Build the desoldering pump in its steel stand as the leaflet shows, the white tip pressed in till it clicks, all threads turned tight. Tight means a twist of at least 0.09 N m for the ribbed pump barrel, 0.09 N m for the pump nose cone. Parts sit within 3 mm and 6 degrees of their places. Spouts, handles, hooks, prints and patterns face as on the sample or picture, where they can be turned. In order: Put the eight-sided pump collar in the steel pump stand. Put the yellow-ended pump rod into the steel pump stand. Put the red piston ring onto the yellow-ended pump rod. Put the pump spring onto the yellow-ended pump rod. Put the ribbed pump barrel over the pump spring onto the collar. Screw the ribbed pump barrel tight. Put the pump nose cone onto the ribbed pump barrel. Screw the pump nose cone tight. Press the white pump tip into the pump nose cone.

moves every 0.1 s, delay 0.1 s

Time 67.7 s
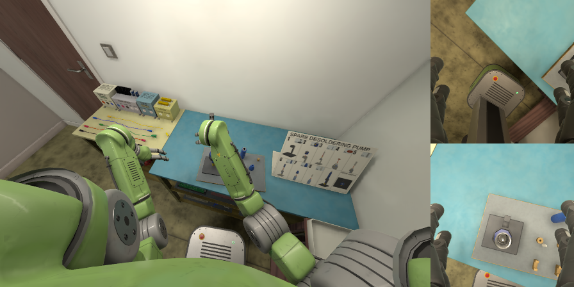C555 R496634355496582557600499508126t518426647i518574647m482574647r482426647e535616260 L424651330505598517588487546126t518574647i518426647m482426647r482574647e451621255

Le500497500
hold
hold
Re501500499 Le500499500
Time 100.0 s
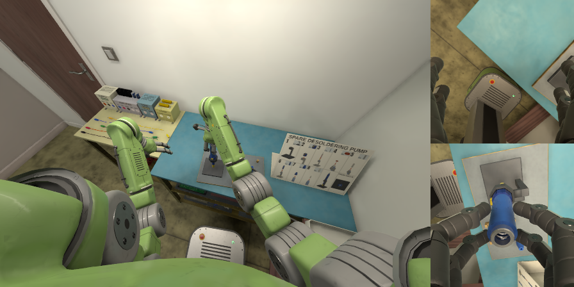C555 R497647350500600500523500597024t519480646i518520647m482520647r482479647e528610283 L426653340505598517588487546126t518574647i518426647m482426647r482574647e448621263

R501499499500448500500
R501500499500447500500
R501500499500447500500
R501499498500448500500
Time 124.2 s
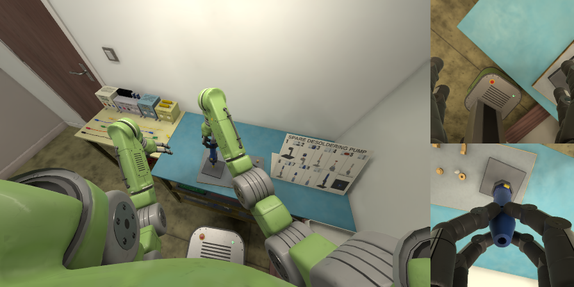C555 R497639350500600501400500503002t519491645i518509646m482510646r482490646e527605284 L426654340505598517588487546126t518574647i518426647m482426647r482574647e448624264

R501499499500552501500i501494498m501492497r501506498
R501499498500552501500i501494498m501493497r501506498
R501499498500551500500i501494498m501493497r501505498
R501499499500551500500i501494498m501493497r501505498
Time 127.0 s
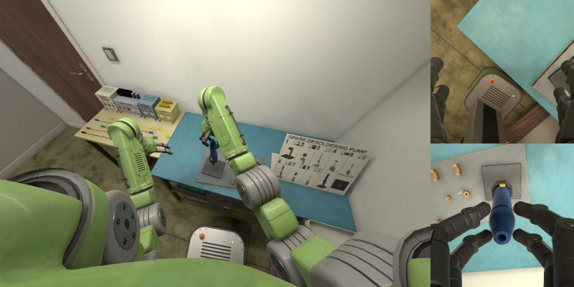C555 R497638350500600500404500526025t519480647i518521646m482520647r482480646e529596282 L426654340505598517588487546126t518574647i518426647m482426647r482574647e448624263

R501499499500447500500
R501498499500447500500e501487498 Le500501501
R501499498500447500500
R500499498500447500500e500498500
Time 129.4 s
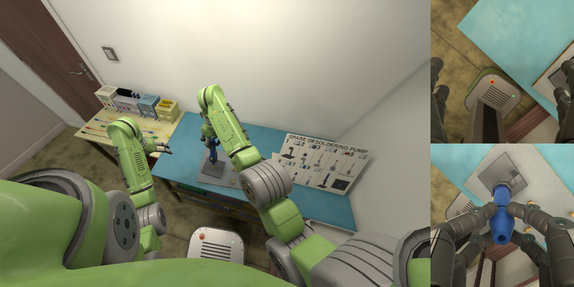C555 R497637350500600500583500556007t519489646i518512646m482511646r482488646e529583280 L426653340505598517588487546126t518574647i518426647m482426647r482574647e448623264

R501500499500526500500i500496499
R501500499500541500500t500504499i500495498m500495498r500504498
R501500499501551500500i500494498m500494498r500505498
R500500498501554500500t499505499i500494498m500493498r500506498
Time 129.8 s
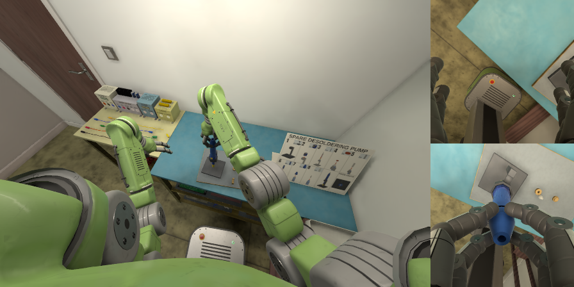C555 R497636350500600500599500513005t519489646i518510645m482510646r482489646e529586281 L426652340505598517588487546126t518574647i518426647m482426647r482574647e448623264

R501499498500554501500t499505498i500493497m500492497r500507497
R501499499500554501500i500493497m500492497r500508497
R501500499500555500500t500506497i500492497m500491496
R501499499500554500500t500506498i500493498
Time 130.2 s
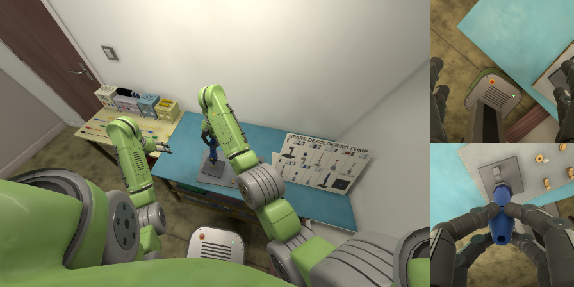C555 R497637350500600500577500436004t519490646i518510645m482509646r482490645e529592281 L426652340505598517588487546126t518574647i518426647m482426647r482574647e448623264

R501499499500554500500
R501499499500555500500
R501499498500554500500e499502502
R501499498500554500500t499505498m500492497r500506498e500497500
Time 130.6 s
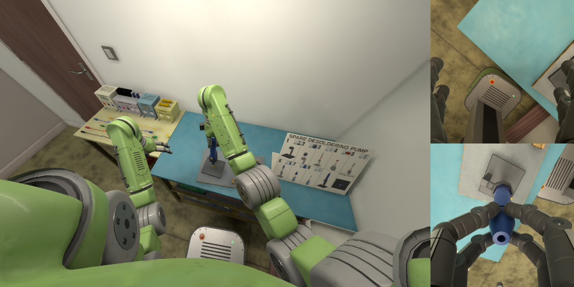C555 R497637350500600500504500400003t519491646i518510646m482509645r482490645e528596282 L426652340505598517588487546126t518574647i518426647m482426647r482574647e448623264

R501499499500554500500t499504498i500494498m500494498r500505498e500497500
R501499499500554500500t499503498i500495498e500499500
R501499499500555500500i500496499m500495499r500504499
R501499499500555500500t500503499m500495498e500503502
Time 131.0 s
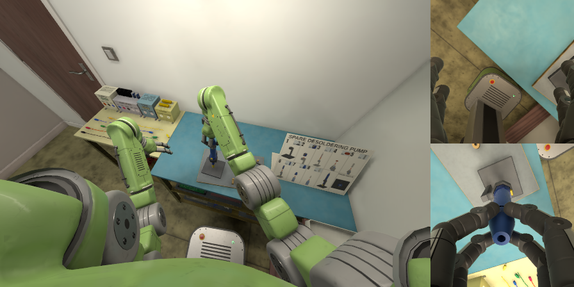C555 R497637350500600500430500428004t519490646i518510646m482509646r482490645e528596282 L426653340505598517588487546126t518574647i518426647m482426647r482574647e448623264

R501499499500554500500t500505498i500494497m500492497r500506498e500499501
R501499498500554500500t500506498i500493497m500491496r500507497e500500501
R501499498501554500500m500492497e500500500
R501499499501555500500t499505498i500495498m500493497r500506498e500499501
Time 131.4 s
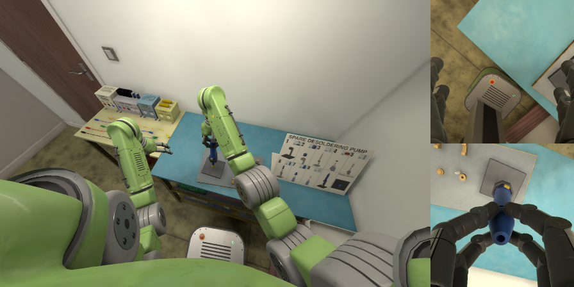C555 R497638350500600500400500503003t519490646i518509646m482509646r482489646e528597283 L426653340505598517588487546126t518574647i518426647m482426647r482574647e448623263

R501499499500555501500m500494497r500505498e500499501
R501499498500555501500t499504499i500497499m500495498r500504499e501500501
R501499498500554500500t499503499m500496498r500503499e500500501
R501499499500554500500i500497499e500501502
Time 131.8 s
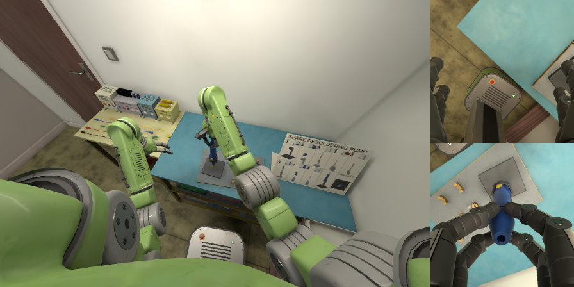C555 R497638350500600500434500575004t519490646i518510646m482509646r482489646e528598282 L426653340505598517588487546126t518574647i518426647m482426647r482574647e448623264

R501499499500554500500t500502499i500498499m500497499r500502499e500500501
R501499498501554500500i500499499m500497499
R501499498501555500500t500501500i500499500m500499500r500501500
R501499499500555500500t499500500i500499500m500499500r500501500
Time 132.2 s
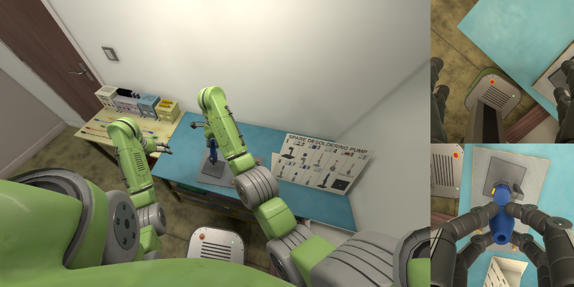C555 R497638350500600500511500599005t519490646i518510646m482510646r482489646e528599283 L426653340505598517588487546126t518574647i518426647m482426647r482574647e448623263

R501500499500542500500t500499500i500501500m500501500r500499500
R501502499500520500500t500498500m500501500r500498500
Rt500498500i500503500m500502500r500497500e501501500
Rt500497500i500504500m500503500r500496500
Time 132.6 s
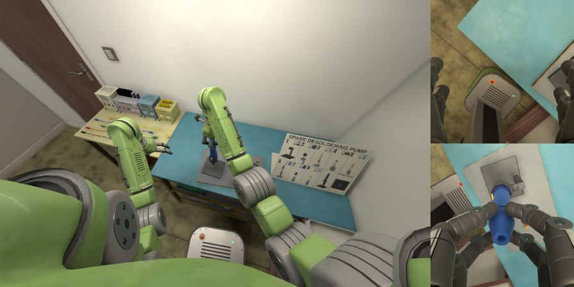C555 R497638350500600500556500583007t519488647i518511646m482511646r482488646e527602284 L426653340505598517588487546126t518574647i518426647m482426647r482574647e448623264

R501501498t499491499i500510500m500509499r500491500
Rt499491500i500510501m500509500r500490501
Rt500495500i500506500m500507500r500494500
R501499499500499500500i500502500r500499500
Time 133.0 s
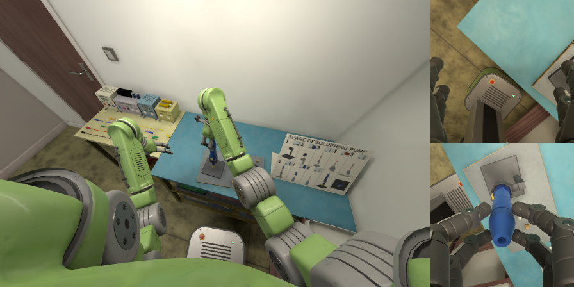C555 R497639350500600500556500583025t518479646i518520646m482519646r482479647e528602284 L426653340505598517588487546126t518574647i518426647m482426647r482574647e448623263

R501498499500493500500
R501496499501484501500
R501497498500469501500
R501499498500456500500
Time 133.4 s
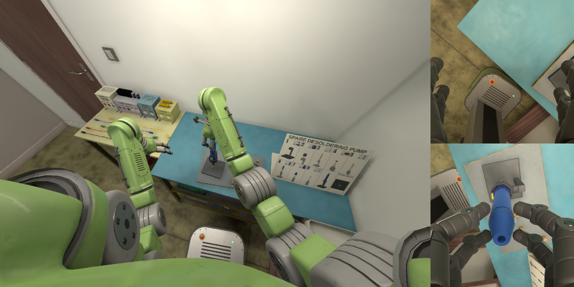C555 R497638350500600500540500592025t519480646i518520646m482520646r482479646e528602283 L426653340505598517588487546126t518574647i518426647m482426647r482574647e448623263

R501499499500450500500
R501499499500449500500
R501499499501449500500
R501499499501449500500
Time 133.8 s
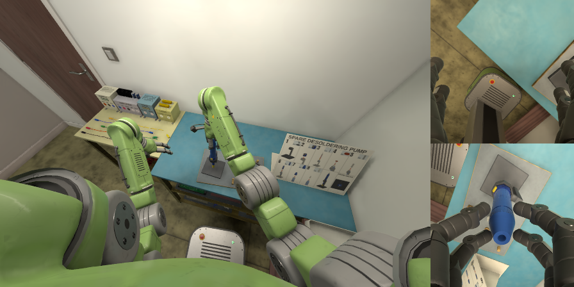C555 R497638350500600500467500594025t519480646i518520646m482521646r482480646e528598283 L426653340505598517588487546126t518574647i518426647m482426647r482574647e448623263

R501499498500449500500
R501499498500449500500
R501499499500449500500
R501499499500449500500
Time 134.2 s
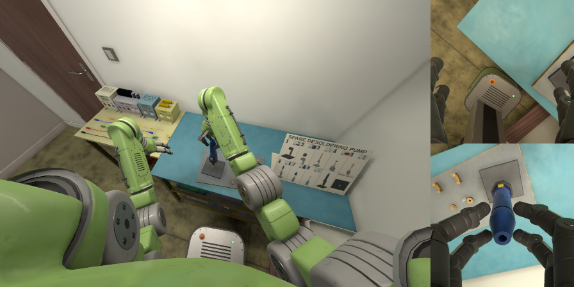C555 R497638350500600500410500544025t519480646i518520646m482521646r482480646e529595281 L426653340505598517588487546126t518574647i518426647m482426647r482574647e448623264

R501499499500449500500
R501499499500449500500
R501499499500449500500e500497500
R501499498501449500500
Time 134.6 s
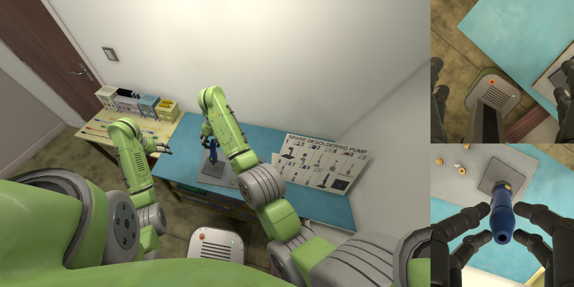C555 R497638350500600500405500468025t519480646i518520646m482521646r482480646e529591281 L426653340505598517588487546126t518574647i518426647m482426647r482574647e448623264

R501500498501449500500e500501500
R501499499500448500500e499501502
R501499499500448500500
R501499499500449500500e499499501
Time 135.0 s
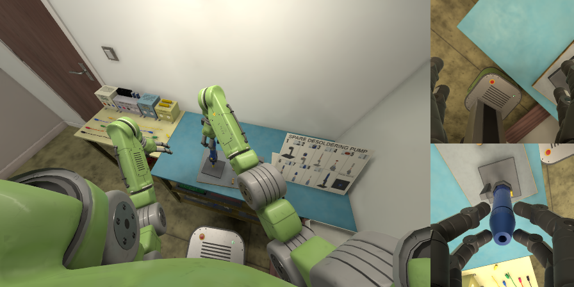C555 R497637350500600500455500411025t519480646i518520646m482521646r482480646e529590281 L426653340505598517588487546126t518574647i518426647m482426647r482574647e448623264

R501500498500449500500e499502501
R500499498500449500500e499500501
R501499498500449500500e499500501
R501500499501448500500
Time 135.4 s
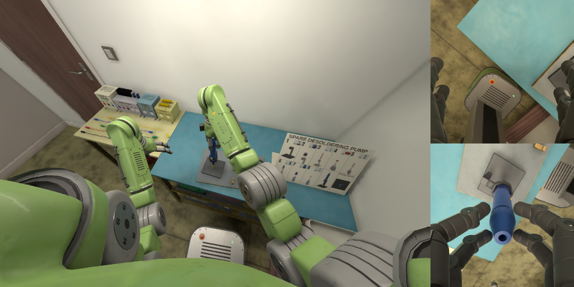C555 R497637350500600500530500405025t519480646i518520646m482521646r482480646e529589281 L426652340505598517588487546126t518574647i518426647m482426647r482574647e448623264

R501500499501448500500e500501500 Le500499501
R501499498500449500500e499503502 Le500498500
R501499498500449500500
R501499499500449500500
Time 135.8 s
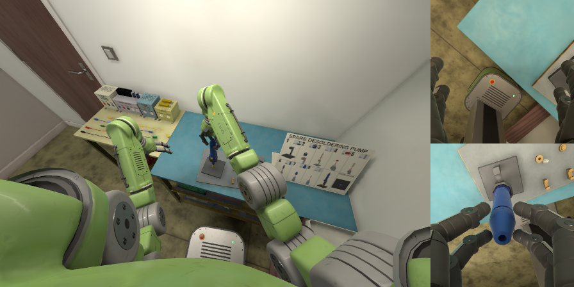C555 R497637350500600500589500453025t519480646i518520646m482521646r482480646e529590281 L426652340505598517588487546126t518574647i518426647m482426647r482574647e448622264

R501499499500449500500
R501499499500449500500t500502500i500499500m500499500r500502500
R501499499500449500500t500505500i500493500m500493500r500504500
R501499499500451500500i500491500m500491500r500504500
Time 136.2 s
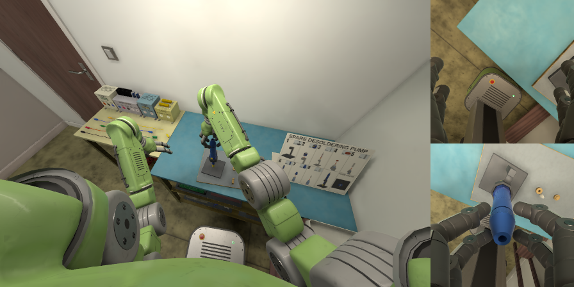C555 R497637350500600500596500529024t519481646i518520646m482520646r482480646e529586280 L426652340505598517588487546126t518574647i518426647m482426647r482574647e448622264

R501499498500468501500t500505500i500496500m500496500r500504500
R501500498500488501500t500505500i500496500m500495500r500504500
Ri500497500r500504500
Rr500504500
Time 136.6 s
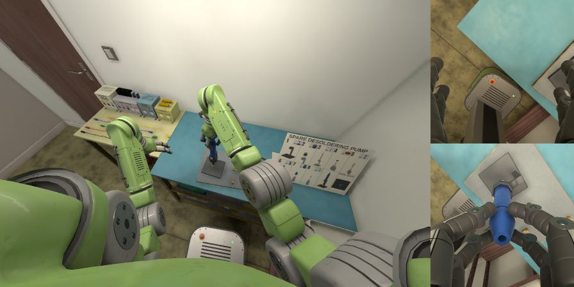C555 R497637350500600500578500563011t519487647i518514646m482514646r482485646e529583280 L426652340505598517588487546126t518574647i518426647m482426647r482574647e448622264

R501499499500501500500t500502499i500497499m500496499r500504499
R501500499500507500500t500505497i500492496m500491496r500508496e499509502 Le500499501
R501501499500517500500t500506497
R501500498500531500500t500506498i500491497m500491496r500509497
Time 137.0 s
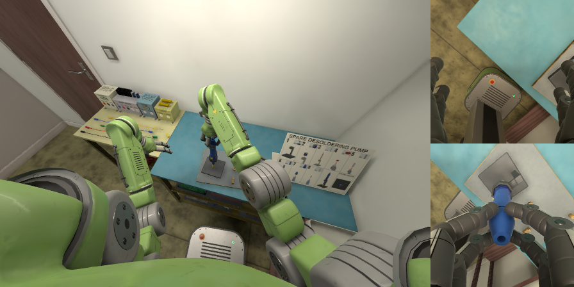C555 R497636350500600500583500556005t519490645i518510645m482510646r482489645e529584280 L426651340505598517588487546126t518574647i518426647m482426647r482574647e448621263

R501499498501544500500i500493498r500507498
R501499498500551500500
R501499499500553500500
R501499499500552500500
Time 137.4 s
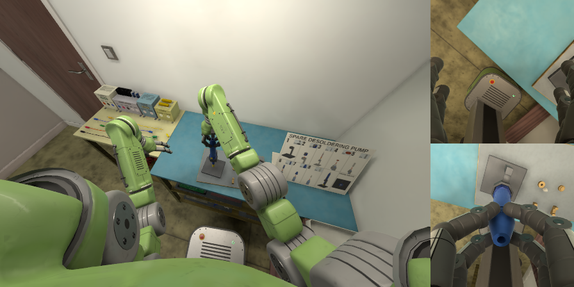C555 R497636350500600500600500493002t519491646i518509645m482510645r482489645e529589281 L426651340505598517588487546126t518574647i518426647m482426647r482574647e448621263

R501499499500552500500
R501499499500552500500
R501499498500552500500
R501499498500552500500
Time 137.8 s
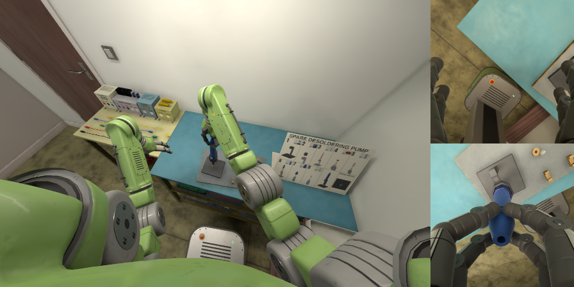C555 R497636350500600500565500424002t519491646i518509645m482510645r482489645e529593282 L426651340505598517588487546126t518574647i518426647m482426647r482574647e448621263

R500499499500552500500e499503501
R500499499500552500500
R501499498500552500500e500501502
R501499499500553500500e500498501
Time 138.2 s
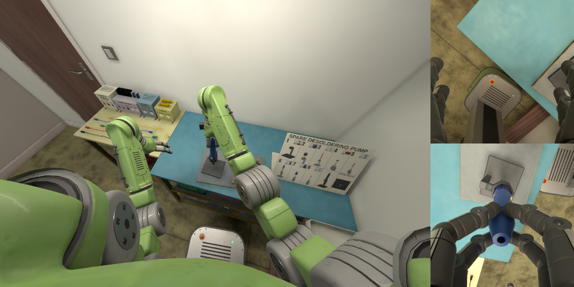C555 R497637350500600500492500400002t519491646i518509645m482509645r482489645e528597282 L426652340505598517588487546126t518574647i518426647m482426647r482574647e448621263

R501499499500552500500e500498502
R501499499500552500500e500500502
R501499498500552500500e500500501
R501499498500552500500e500499501
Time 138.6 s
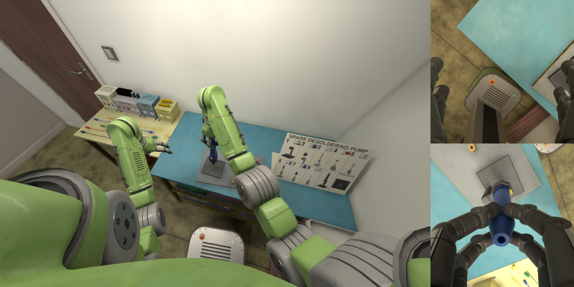C555 R497637350500600500423500436002t519491646i518509645m482509645r482489645e528597283 L426652340505598517588487546126t518574647i518426647m482426647r482574647e448622263

R501499499500552500500e500499500
R501499499500552500500e500500501
R501499499500553500500e500500500
R501499499501553500500e500500501
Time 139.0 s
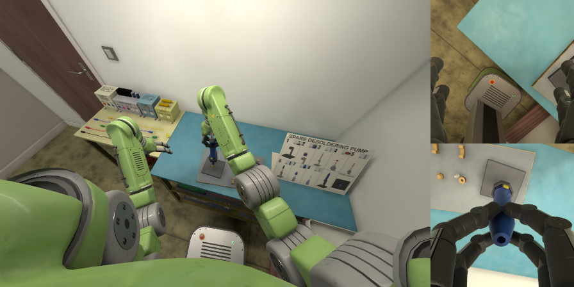C555 R497637350500600500400500509002t519491646i518509645m482509645r482489645e528597283 L426652340505598517588487546126t518574647i518426647m482426647r482574647e448622263

R501499498501552500500e500500500
R501499498500552500500e500500500
R501499499500552501500e500500501
R501499499500553501500e500500501
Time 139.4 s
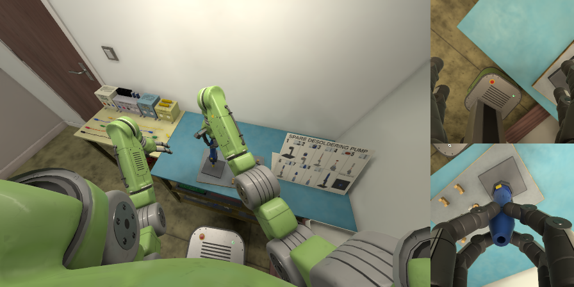C555 R497638350500600500437500578002t519491646i518509645m482509645r482489645e528597282 L426652340505598517588487546126t518574647i518426647m482426647r482574647e448622263

R502498498500553500500
R501498498500552500500
R500499499501552500500i500495498m500495499r500506498
R501499499500552500500t500501499i500498499m500498499r500502499
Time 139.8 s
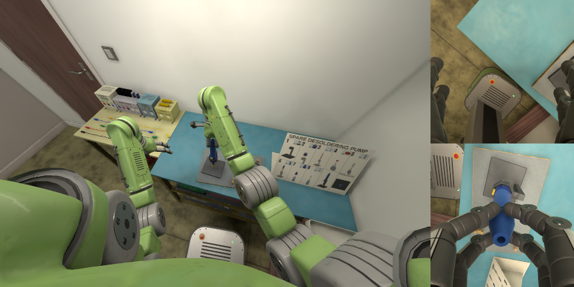C555 R497637350500600500511500599002t519491646i518509645m482509645r482489645e528599283 L426652340505598517588487546126t518574647i518426647m482426647r482574647e448622263

R501499498500550500500t500499500i500501500m500501500r500499500
R501500498500532500500t500499500i500501500
R501502499500512500500t500498500i500502500m500502500r500498500
Rt500497500i500503500m500502500r500497500
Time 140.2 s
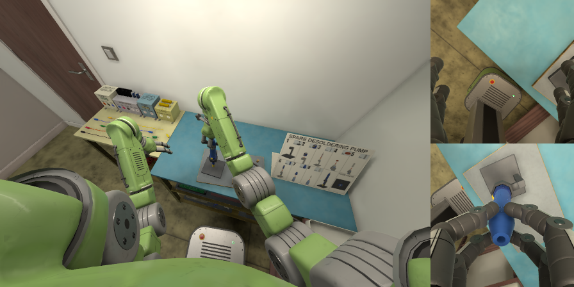C555 R497638350500600500564500577005t519489646i518510645m482511646r482488646e527603284 L426652340505598517588487546126t518574647i518426647m482426647r482574647e448622263

Rt500494500i500506500m500506500r500494500
Rt499491501i500509501m500509501r500491501
Rt499494501i500509501m500509501r500492501
R501499498501499500500i500505501m500505501r500497501
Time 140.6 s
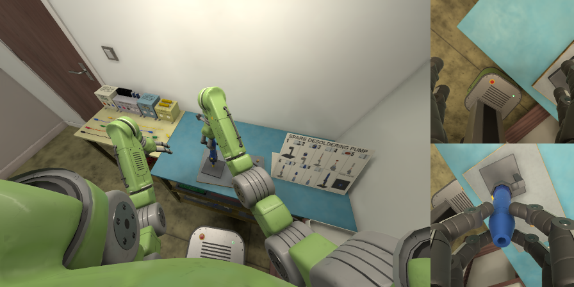C555 R497638350500600500565500576019t519482646i518517646m482517646r482482646e527603284 L426652340505598517588487546126t518574647i518426647m482426647r482574647e448622263

R501498498501492500500t500499500m500501500
R501497499500483500500
R501497499499468500500
R501498498500454500500
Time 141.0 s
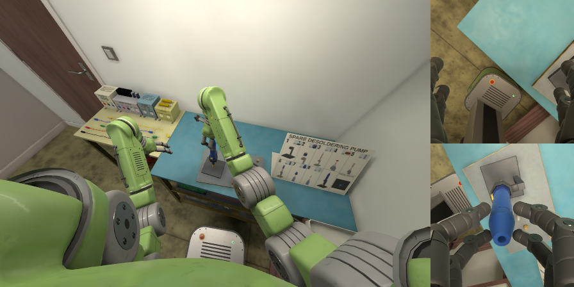C555 R497638350500600500549500587024t519480646i518520646m482520646r482480647e527603284 L426652340505598517588487546126t518574647i518426647m482426647r482574647e448622263

R501499498500448500500
R501500498500446500500
R501499499500446500500
R501499499500446500500
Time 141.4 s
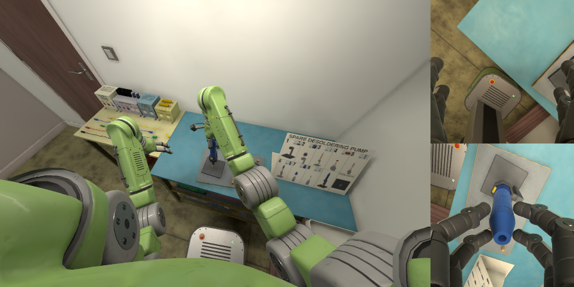C555 R497637350500600500473500596024t519480646i518520646m482520646r482480647e528599283 L426652340505598517588487546126t518574647i518426647m482426647r482574647e448622263

R501499499500446500500
R501499499500446500500
R501499498500446500500
R501499498500446500500
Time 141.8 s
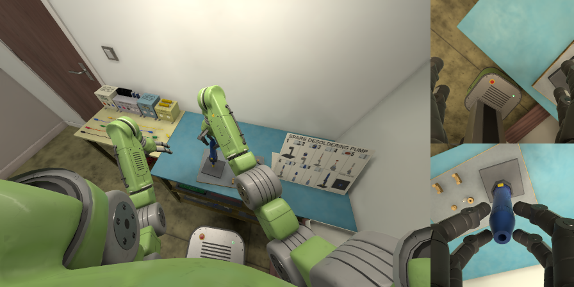C555 R497637350500600500411500545024t519480646i518520646m482520646r482480647e528595282 L426652340505598517588487546126t518574647i518426647m482426647r482574647e448622263

R500499499500446500500
R500499499500446500500
R501499498500446500500
R501499498500446500500e500496500
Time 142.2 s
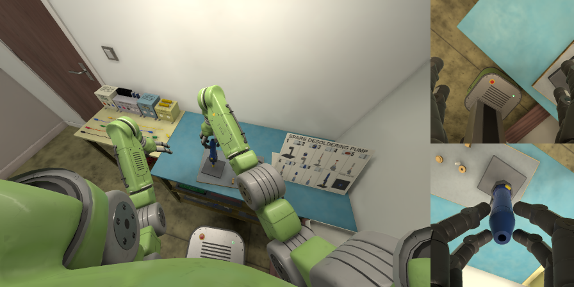C555 R497637350500600500406500466024t519480646i518520646m482520646r482480647e529591281 L426652340505598517588487546126t518574647i518426647m482426647r482574647e448622263

R501500499500446500500e500500501
R501500499500446500500e500500502
R501499499500445500500e500500501
R501499499500446500500e500501501
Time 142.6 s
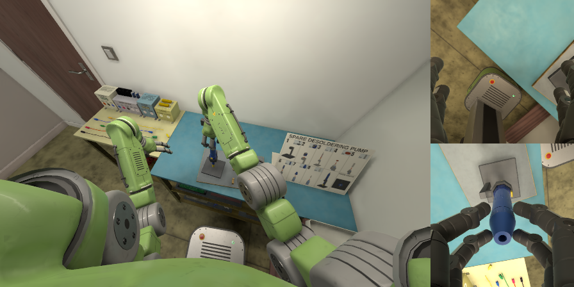C555 R497637350500600500461500408024t519480646i518520646m482520646r482480647e529590281 L426652340505598517588487546126t518574647i518426647m482426647r482574647e448622263

R501499499500446500500
R501499498501446500500e500499500
R501499498501446500500e500504500 Le500500501
R501500498500446500500t500502500i500498500m500499500r500502500e500502501
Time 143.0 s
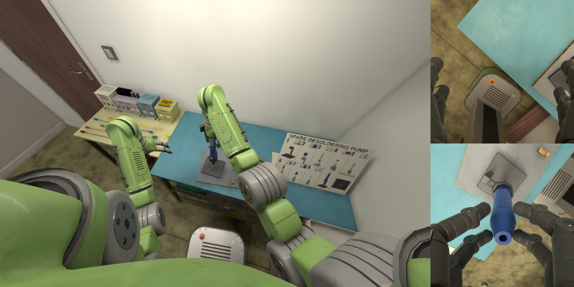C555 R497637350500600500541500409024t519480646i518520646m482520646r482480647e529589281 L426651340505598517588487546126t518574647i518426647m482426647r482574647e448621263

R501499499500445500500t500504500i500495500m500496500r500505500e500499501
R501500499500448500500t500504500r500505500
R501500499500466500500t500504500i500495500m500496500r500505500e500500501 Le500499501
Rt500504500i500495500m500496500r500505500
